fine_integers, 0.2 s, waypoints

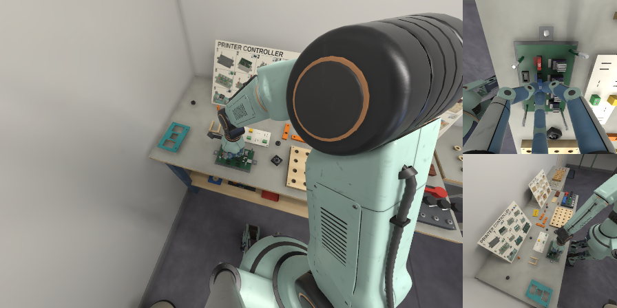R 334 309 53, 0 0 -100, 87 -50 0, 2, tips 0 -9 146, 9 5 146, -7 4 146. Base. Camera 32 227 669, 44 13 -89, 28 -96 0
33422,30910,5287,-27157,-15771,-36,233,0,-920,14637,923,525,14636,-661,391,14574,0,0,0

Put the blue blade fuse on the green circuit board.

33311,30726,5089,-26925,-15479,-726,0,100,181,14038,-276,-376,13837,339,-309,13974,-7,3,0
